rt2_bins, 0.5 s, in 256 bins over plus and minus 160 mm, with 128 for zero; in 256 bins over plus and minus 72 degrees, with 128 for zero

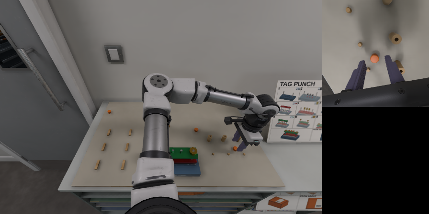R 583 -344 933, -1 1 -100, 100 -1 -1, 40. Base. Head 0 42. Camera 254 0 1453, 74 0 -67, 0 -100 0

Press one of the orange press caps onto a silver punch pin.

0 127 127 122 128 128 129 162 128 128 128 128 128
